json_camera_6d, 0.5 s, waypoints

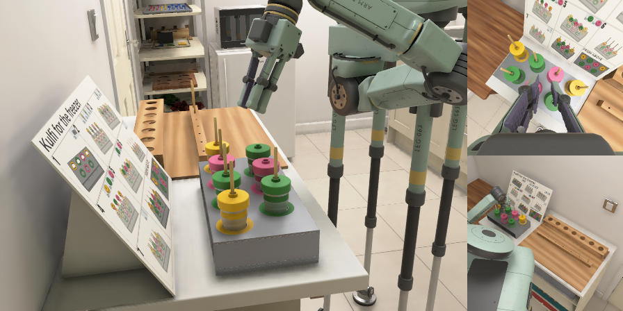R 33 -103 803, -33 94 2, -67 -25 70, 22. Base. Camera 1296, -4 -93 -37
{"arm": {"position": [0.033, -0.103, 0.803], "rotation": [-0.667, -0.219, -0.713, -0.668, -0.250, 0.701], "gripper": 0.022}, "base": [0.000, 0.000, 0.000]}

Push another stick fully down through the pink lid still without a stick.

{"arm": {"position": [-0.022, -0.169, 0.983], "rotation": [-0.773, -0.266, -0.576, -0.500, -0.303, 0.811], "gripper": 0.023}, "base": [0.000, 0.000, 0.000]}
